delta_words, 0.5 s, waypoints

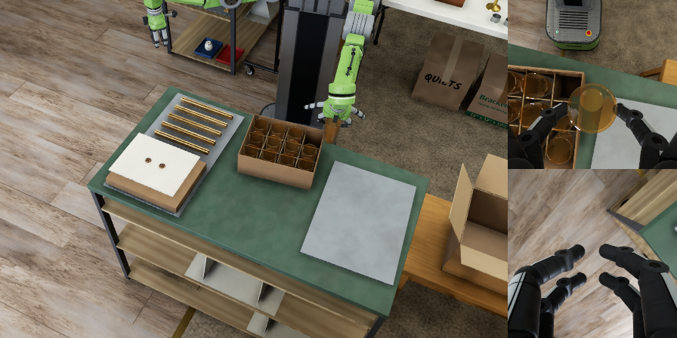R -358 1335 1693, 0 100 0, 39 0 -92, 15, tips 19 -15 146, 18 15 147, -18 15 146, -18 -15 147. L 328 1256 1194, 10 90 43, 98 0 -21, 126, tips 18 98 131, 18 -104 128, -18 -34 148, -18 34 148. Base. Camera 1482, 3 79 61, 100 -3 0

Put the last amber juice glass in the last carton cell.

R right 0 tipaway 0 close 1t500500500i500500500m500501500r500500500 L left 22 down 2 away 14 cw 22t500500500m500516497r500484497 B500500500
